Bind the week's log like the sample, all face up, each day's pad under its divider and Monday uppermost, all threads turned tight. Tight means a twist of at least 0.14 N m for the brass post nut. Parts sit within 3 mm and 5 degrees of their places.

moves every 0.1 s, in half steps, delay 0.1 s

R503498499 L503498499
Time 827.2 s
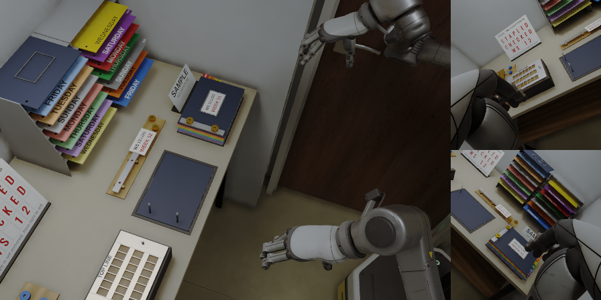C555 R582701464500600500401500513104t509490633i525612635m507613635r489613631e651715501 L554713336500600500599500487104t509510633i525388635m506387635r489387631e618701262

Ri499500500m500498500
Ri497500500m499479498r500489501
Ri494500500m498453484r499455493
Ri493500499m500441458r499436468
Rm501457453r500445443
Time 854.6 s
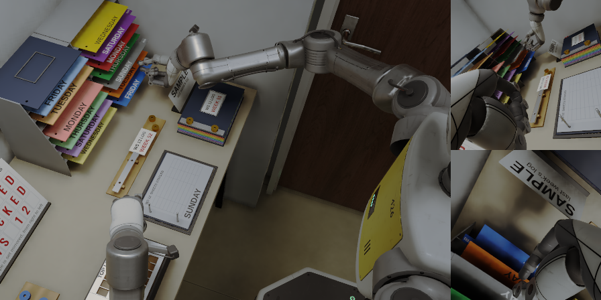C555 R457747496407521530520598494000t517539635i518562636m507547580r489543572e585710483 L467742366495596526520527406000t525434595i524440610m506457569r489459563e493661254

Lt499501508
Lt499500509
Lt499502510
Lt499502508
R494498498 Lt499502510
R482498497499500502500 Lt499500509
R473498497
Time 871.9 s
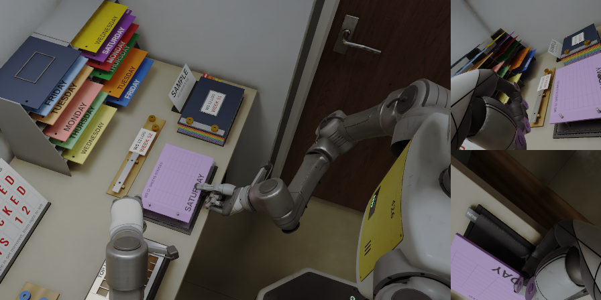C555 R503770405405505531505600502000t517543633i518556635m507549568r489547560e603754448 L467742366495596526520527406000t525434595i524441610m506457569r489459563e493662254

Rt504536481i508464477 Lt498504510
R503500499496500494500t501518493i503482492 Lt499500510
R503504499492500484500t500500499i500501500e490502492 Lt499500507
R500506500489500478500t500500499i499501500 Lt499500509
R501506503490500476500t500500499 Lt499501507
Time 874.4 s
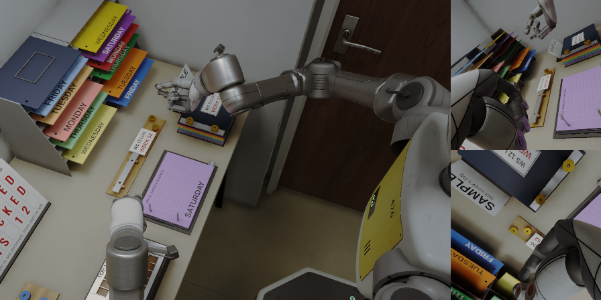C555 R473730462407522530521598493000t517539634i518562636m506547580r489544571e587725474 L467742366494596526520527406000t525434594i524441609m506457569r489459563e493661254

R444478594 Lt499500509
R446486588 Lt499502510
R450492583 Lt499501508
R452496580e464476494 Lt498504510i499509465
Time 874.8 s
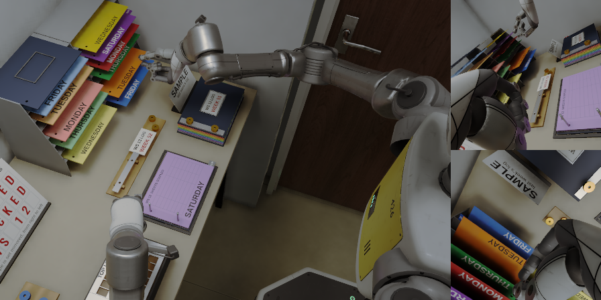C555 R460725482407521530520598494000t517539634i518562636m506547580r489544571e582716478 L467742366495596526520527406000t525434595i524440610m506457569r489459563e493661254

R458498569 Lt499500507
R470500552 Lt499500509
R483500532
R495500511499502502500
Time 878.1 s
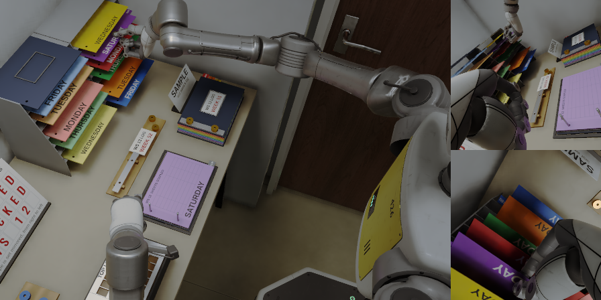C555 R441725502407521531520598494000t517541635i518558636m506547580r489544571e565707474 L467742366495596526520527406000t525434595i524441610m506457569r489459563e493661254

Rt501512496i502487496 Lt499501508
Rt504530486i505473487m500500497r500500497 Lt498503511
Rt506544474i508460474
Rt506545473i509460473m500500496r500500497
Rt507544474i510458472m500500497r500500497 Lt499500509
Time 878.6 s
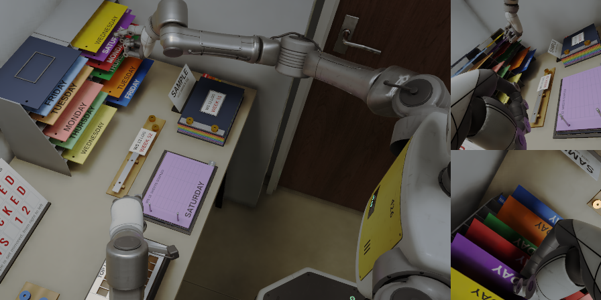C555 R441725502407520531520598494000t517543634i518554635m506547578r489544569e565707473 L467742366495596526520527406000t525434595i524441610m506457569r489459563e493661254

Rt506543474i510457471m500500497r500500497 Lt499501510
Rt506542475m500500497r500500497 Lt499500507
R503496499t506542475m500500497r500501497 Lt498504510
Rt506542475m501500497r500501497 Lt499501509
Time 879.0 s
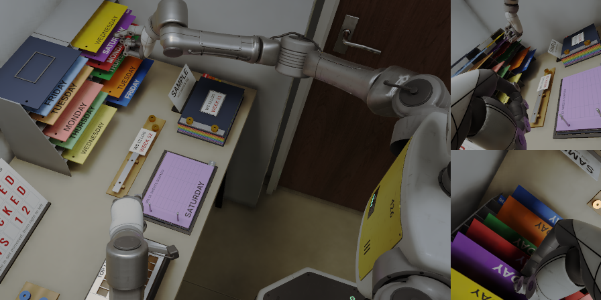C555 R441725502407521531520598494000t518545634i518555636m506547574r489544565e565707474 L467742366495596526520527406000t525434595i524441610m506457569r489459563e493661254

Rt506542475m501500497r500501497 Lt499500507
Rt506542475m500500497 Lt499500509
Rt506542475m500500497r500501498 Lt499500507
R508496497t506542475m500501498 Lt499502508
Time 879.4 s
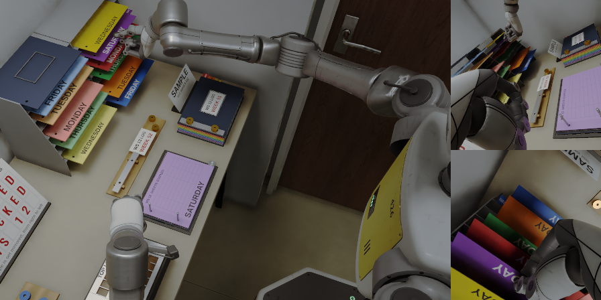C555 R441725502407521531520598494000t518545634i518555636m507547570r489545562e565707474 L467742366495596526520527406000t525434595i524441610m506457569r489459563e493661254

R523496492500500504500t506542475m500501498r500502499 Lt499500509
R542496487501500509500t506542475 Lt499502510
R564494481502500510500t506542475 Lt499501508
R582492473501500507500t506542475e574536524 Lt498504510
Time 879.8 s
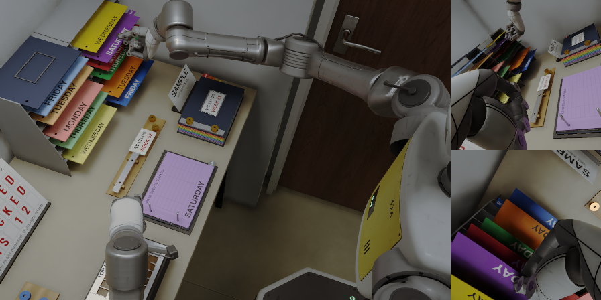C555 R445725501407518531517598494000t518545634i518555636m507548568r489547560e570709476 L467742366495596526520527406000t525433595i524441609m506457569r489459563e493661254

R597490469500500504500t506542475e583534525 Lt499501510
R603490467501498503500t506542475e585526524 Lt499500508
R601492464t506542475e584520522 Lt498504510
R597496460t506542475 Lt499501510
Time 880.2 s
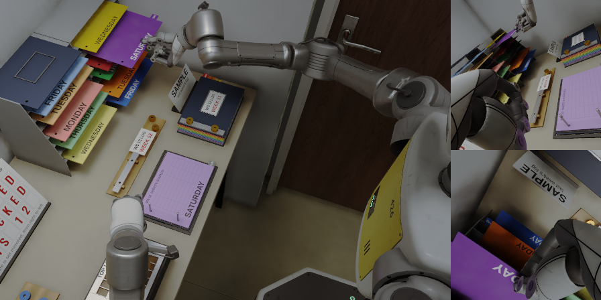C555 R466723494406514531514599496000t518545634i518555636m507548567r489547560e593717483 L467742366495596526520527406000t525433594i524441609m506457569r489459563e493661254

R585502451t506542475 Lt499501508
R572510437t506542475 Lt498504510
R554520421502500501500t506542475e527536483 Lt499501510
R540528408t506542475e507546473 Lt499501508
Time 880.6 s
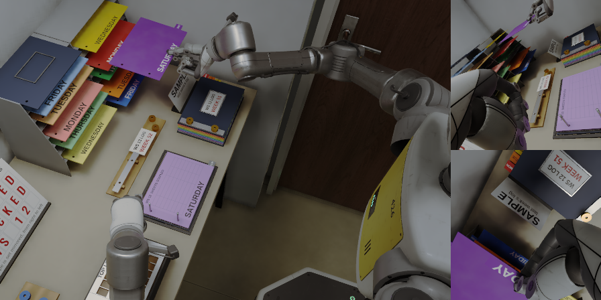C555 R482724484406514531513599496000t518545634i518555636m507548567r489547560e603719484 L467742366495596526520527406000t525434594i524441609m506457569r489459563e493662254

R530532400t506542475e494548467 Lt498504510
R528534397t506542475e487548462 Lt499501510
R529534399503500499500t506542475e484548459 Lt499500508
R529534399t506542475e483548456 Lt498504510
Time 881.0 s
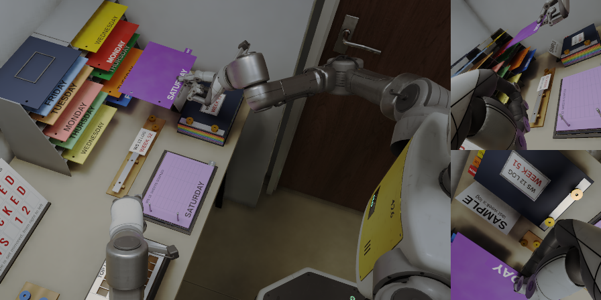C555 R489731464406514531513599497000t518545634i518555636m507548567r489547560e604729478 L467742366495596526520527406000t525434595i524441609m506457569r489459563e493662254

R527532399t506542475e482546454 Lt499502510
R527532399502498501500t506542475e482546449 Lt499500507
R529534399t506542475e482546445 Lt499501508
R529534399t506542475e481546442
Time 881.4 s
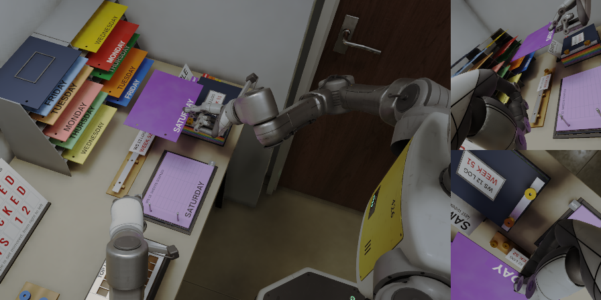C555 R495739440406513531514599499000t518545634i518555636m507548567r489547560e600741465 L467742366495596526520527406000t525434594i524441610m506457569r489459563e493662254

R528532401501500498500t506542475e480544440
R528532401503500499500t506542475e479540435
R529534399t506542475e482538434 Lt499503511
R526536407t506542475e488534439 Lt499500510
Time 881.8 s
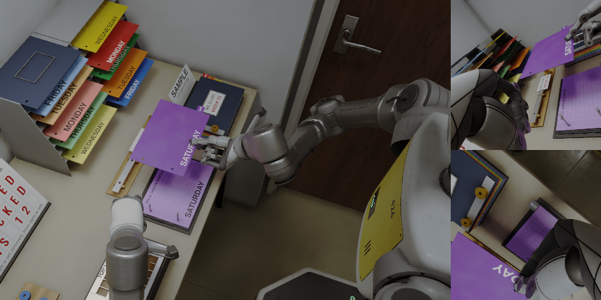C555 R500745422406514531514599500000t518545634i518555635m507548567r489547560e597748455 L467742366495596526520527406000t525435594i524441610m506457569r489459563e493661254

R521540429t506542475e498528452 Lt499500508
R515542454501498498500t506542475e507520468 Lt499501508
R510544476t506542475 Lt499500509
R506542492t506542475 Lt499500507
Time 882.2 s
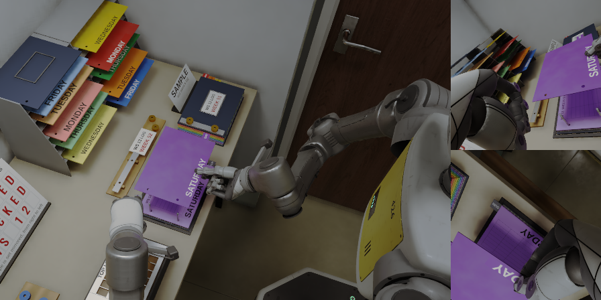C555 R504754406406514531515599501000t518545634i518555635m507548567r489547560e597755445 L467742366495596526520527406000t525434594i524441610m506457569r489459563e493662254

R503536499t506542475 Lt498503510
R502530501t506542475 Lt499501510
Rt506542475 Lt499500507
R502504501t506542475 Lt499500509
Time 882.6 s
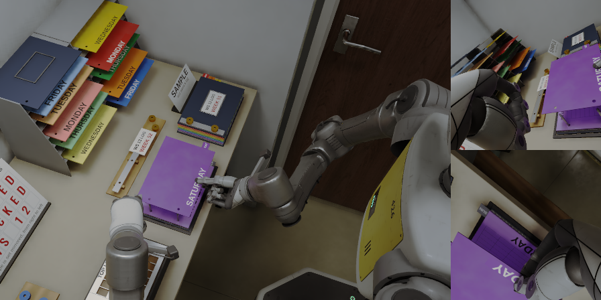C555 R504762405406514531515599501000t518545634i518555635m507548567r489547560e601756444 L467742366495596526520527406000t525434595i524441610m506457569r489459563e493662254

Rt506542475 Lt499500507
Rt506542475 Lt499502508
Rt506542475 Lt499500509
Rt506542475 Lt499502510
R504498502t506542475i510456470 Lt499501508
Rt506542475 Lt499501509
Rt506542475 Lt499502510
Rt506542475 Lt499501508
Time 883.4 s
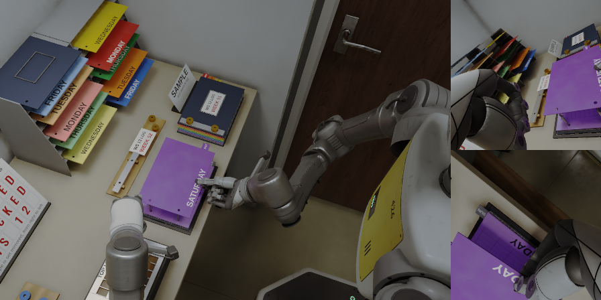C555 R504763405406514531515599501000t518545634i518555636m507548567r489547560e601756444 L467742366495596526520527406000t525434594i524441609m506457569r489459563e493662254

Rt506542475 Lt498504510
Rt506542475 Lt499501510
R500504500500502500500t506542475 Lt499500508
R498512499499502497500t506542475 Lt498504510
R498514499498502495500t506542475 Lt499501510
R500512500t506542475 Lt499501508
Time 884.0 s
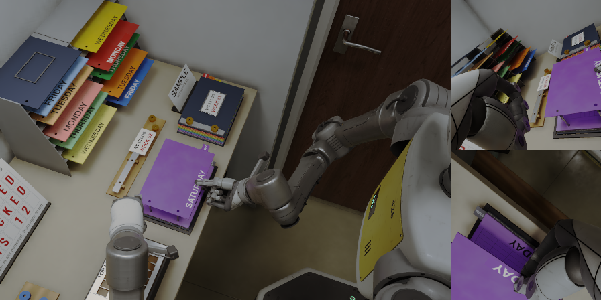C555 R504765405407516532517599500000t518545634i518555636m507548567r489547560e600756444 L467742366495596526520527406000t525434594i524441609m506457569r489459563e493662254

R502510501t506542475 Lt498504510
R502512501t506542475 Lt499501510
R502514501t506542475 Lt499501508
R502516501t506542475 Lt498504510
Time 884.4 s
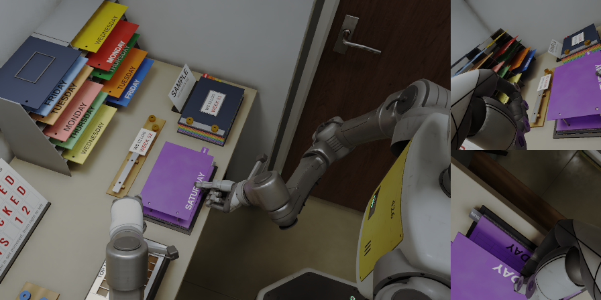C555 R503768405407517532518598499000t518545634i518555636m507548567r489547560e601756444 L467742366495596526520527406000t525433595i524441609m506457569r489459563e493662254

R502514501t506542475 Lt499501509
Rt506542475 Lt499500507
R502500501498500499500t506542475 Lt499501508
Rt506542475
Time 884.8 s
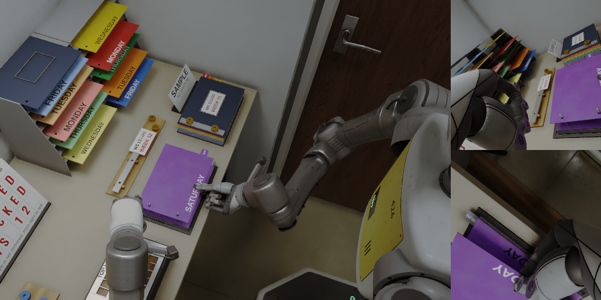C555 R503770405407517532518598499000t518545634i518555636m507548567r489547560e602756444 L467742366495596526520527406000t525434594i524441610m506457569r489459563e493662254

Rt506542475
Rt505538478i509460474
R502502501497500497500t502519492i504480491 Lt499503511
R502506501495500491500t500500499i500501500 Lt499500510
R502510501490500487500t500500499 Lt499500508
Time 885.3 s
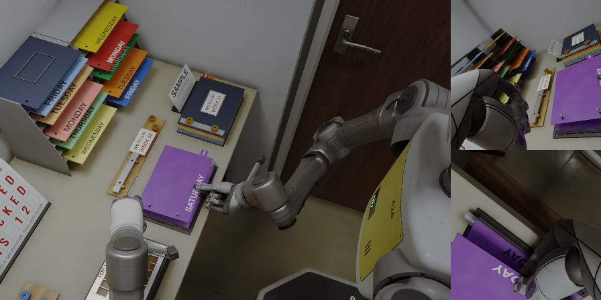C555 R503770405407520532520598497000t517544634i518555635m507548567r489547560e602756444 L467742366495596526520527406000t525435594i524441610m506457569r489459563e493662254

R503510499488500486500t500500499i500501500 Lt499501508
R514508497490500487500 Lt499500509
R527504492494500489500t500499500i500501500 Lt499500507
R534486490498500495500t499496500i499505499m500500502r500499502 Lt498503510
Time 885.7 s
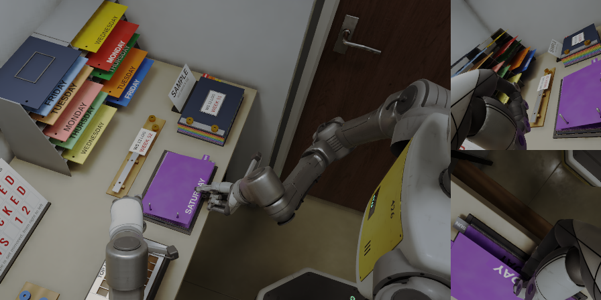C555 R506773404410531530530595490000t517542634i518558636m507548567r489547560e602757443 L467742366495596526520527406000t525434594i524441610m506457569r489459563e493662254

R534460490500500500500t499495501i499506499r500498505e506504492 Lt499501510
R519430497501500507500t499497501m500499508r500499506e488500493 Lt499500508
R501404503504500510500t500500501i500502501m500499505r500499506e463492495 Lt499500509
R470402516504500510500m500499508r500499505 Lt499502510
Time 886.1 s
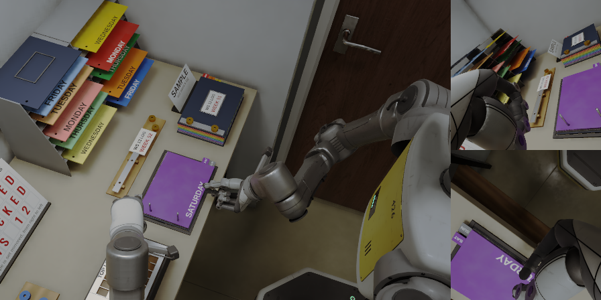C555 R510763403409529529528596491002t516537635i517563635m507548572r489545566e602757442 L467742366495596526520527406000t525434594i524441610m506457569r489459563e493662254

R440416529t500501500m500500506r500498504 Lt499501508
R417430539502502505500r500499503 Lt498504510
R406440545e425462514 Lt499501510
R400442548500500504500r500500501e427458513 Lt499500508
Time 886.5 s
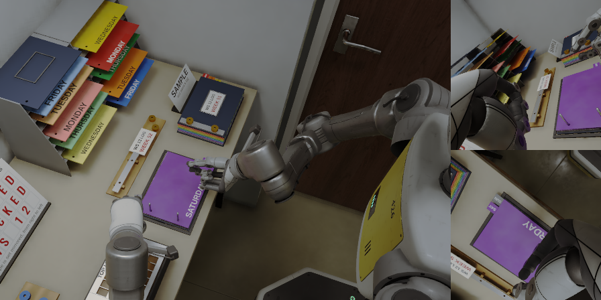C555 R496746410408524530523597493000t517539635i517563636m507547579r489544570e588752444 L467742366495596526520527406000t525434594i524441609m506457569r489459563e492662254

R402442548e430452517 Lt498503510
R402440548500500504500e430448517 Lt499501510
R400442548e432446513 Lt499501507
R400444548501500503500e433442511 Lt499502508
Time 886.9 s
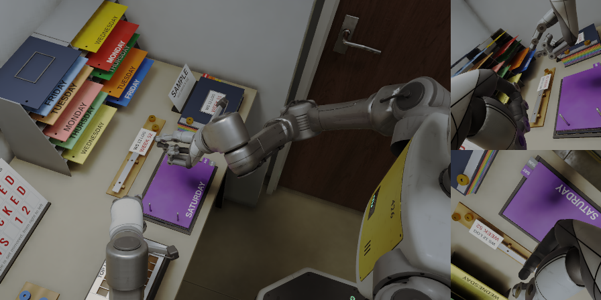C555 R475734420408523530522597493000t517539635i517563636m507547580r489544571e573742448 L467742366495596526520527406000t525433595i524441609m506457569r489459563e493661254

R400444549501500503500e436440508 Lt499501509
R402446548e439440505 Lt499502511
R405450547501498503500e443440502 Lt499501508
R407458546 Lt499500509
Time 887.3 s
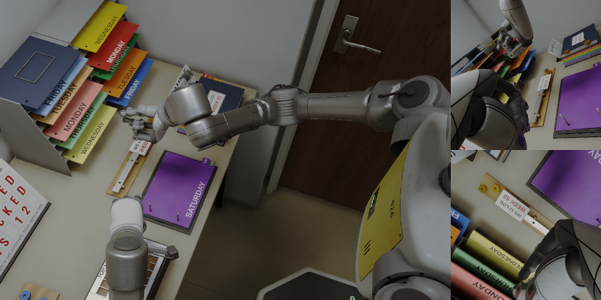C555 R451722431407522531521598493000t517539635i517563636m507547580r489544571e556726449 L467742366495596526520527406000t525433594i524441609m506457569r489459563e493661254

R410468545501500503500 Lt499502510
R414480545 Lt499501508
R420488543501500503500 Lt498504510
R435494536 Lt499501510
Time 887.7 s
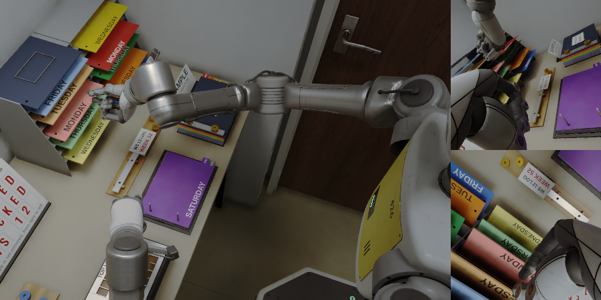C555 R434717439407521531520598493000t517539635i517563636m507547580r489544571e549717449 L467742366495596526520527406000t525433594i524441609m506457569r489459563e493661254

R452498528 Lt499501508
R473500519 Lt499502508
Lt499501509
R501500503 Lt499501511
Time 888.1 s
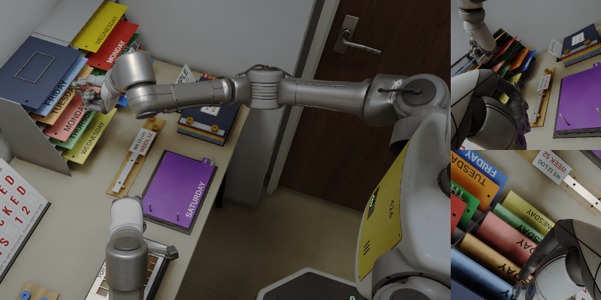C555 R424717444407520531519598494000t517539635i517563636m507547580r489544571e543710447 L467742366495596526520527406000t525434594i524441609m506457569r489459563e493661254

Lt499500508
hold
R496500500 Lt499500510
R485502505500498500500 Lt499501508
R481500505
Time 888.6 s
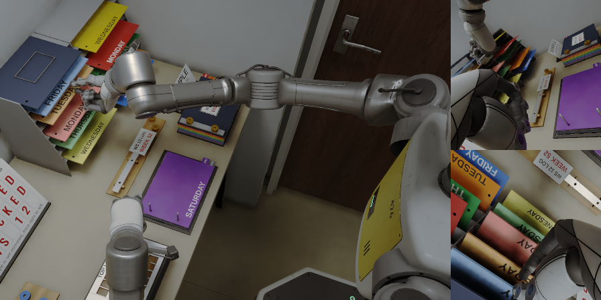C555 R424717445407520531519598494000t517539635i517563636m507547580r489544571e543710447 L467742366495596526520527406000t525434594i524441610m506457569r489459563e493661253

R482500506 Lt499502508
R485500505
R487498505 Lt499500510
R487496505 Lt499501510
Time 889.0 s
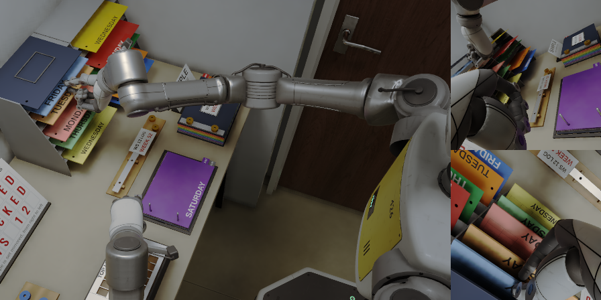C555 R419718446407520530519598494000t517539635i517563636m507547580r489544571e540707444 L467742366495596526520527406000t525434594i524441610m506457569r489459563e493661254

R489498506 Lt499501508
R494498504 Lt499500509
Lt499502510
R502496501 Lt499501507
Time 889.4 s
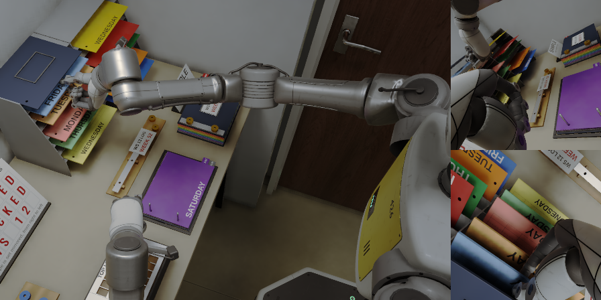C555 R416718447407520530519598494000t517539635i517563636m507547580r489544571e539705443 L467742366495596526520527406000t525433595i524441610m506457569r489459563e493661254

Lt498504510
Rt500501500i500498500 Lt499501509
Rt501505500i500495500 Lt499500508
Rt501506500i501494500 Lt498504510
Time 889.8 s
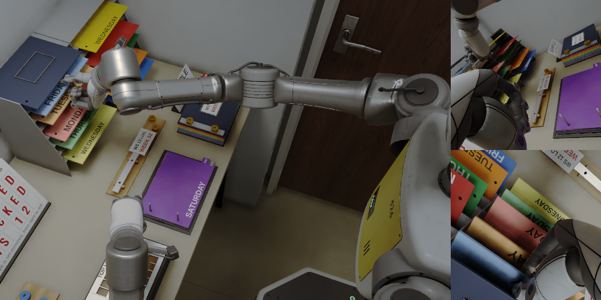C555 R416717447407520530519598494000t517539635i517562636m507547580r489544571e539705443 L467742366495596526520527406000t525434594i524441610m506457569r489459563e493661253

Rt501506500i501494499 Lt499501509
Rt501511496i502488495 Lt499500507
Rt503528487i505472486m500500497r500500497 Lt499502508
Rt506541476i509459474 Lt499501510
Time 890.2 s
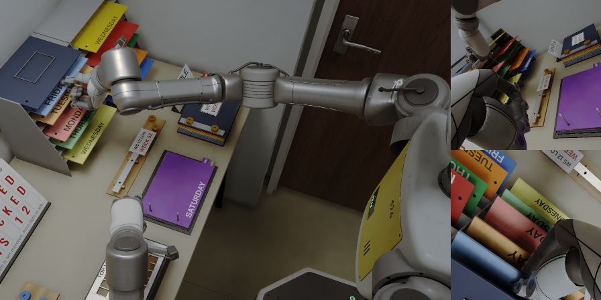C555 R416717447407520530519598494000t517542635i518558636m507547580r489544571e539705443 L467742366495596526520527406000t525433594i524441609m506457569r489459563e493661253

Rt506543474i509458472m500500496r500500497 Lt499500508
Rt506542475m500500497r500500497 Lt499502508
Rt506541475i510457472m500500497r500500497 Lt499501509
Rt506541475m500500497r500500497 Lt499502510
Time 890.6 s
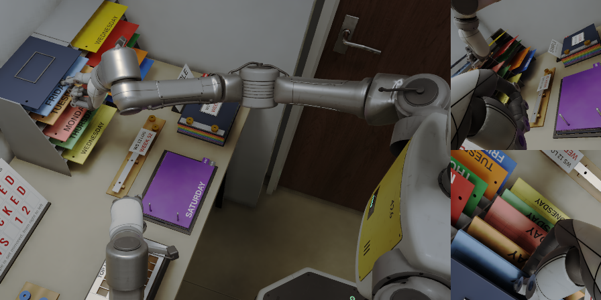C555 R416717447407520530519598494000t518545634i518558636m507547575r489544567e539705443 L467742366495596526520527406000t525434594i524441609m506457569r489459563e493661253

Rt506540475m500500497r500501497 Lt499501508
Rt506540476i510457471m500500497r500501497 Lt498504510
R509498499t505540476m500500497r500501497e499506491 Lt499501510
R522498494499500502500t505540476m500500497r500501497 Lt499500508
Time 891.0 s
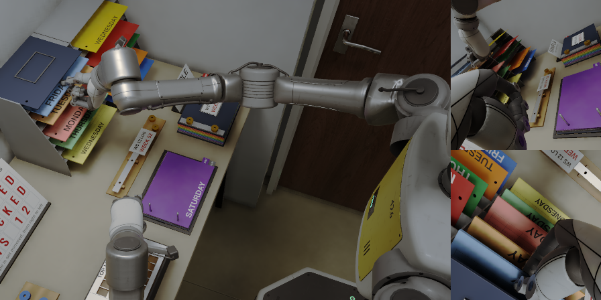C555 R416717447407520530519598494000t518545634i518558636m507548571r489545563e539706443 L467742366495596526520527406000t525434594i524441609m506457569r489459563e493661253

R541498489501500507500t505540476m500500497 Lt499502508
R563496483505502515500t505540476m500501498r500501499 Lt499501509
R583494478507502520500t505540476r500501499 Lt499502510
R596492472506500522500t505540476m500501499 Lt499501511
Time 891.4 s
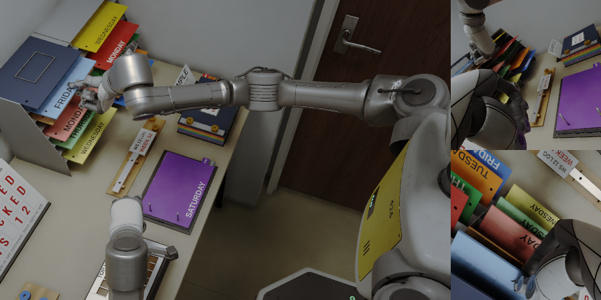C555 R424717444406515531515599495000t518545634i518558636m507548568r489546561e545713447 L467742366495596526520527406000t525434594i524441610m506457569r489459563e493661253

R602490468504500517500t505540476e565564525 Lt499501509
R603490467502500510500t505540476e557554515 Lt498504511
R600496468t505540476
R596506466t505540476
